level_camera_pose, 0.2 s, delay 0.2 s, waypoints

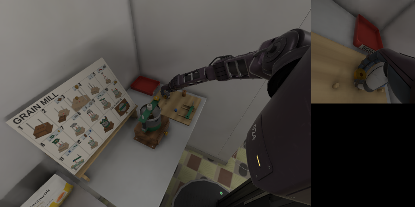R 37 718 709, 0 100 0, -60 0 80, 24, tips 13 22 104, 20 58 105, 5 58 105, -8 34 53, -18 33 48. Base. Camera 742, -3 74 67, 100 4 0
R509679427500600500440500580024t500500500i500500500m500500500r500500500l500500500 B500500500

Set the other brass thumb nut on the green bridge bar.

R506662421500600501432499574009t500509498i500495499m500496499r500500497l500500497
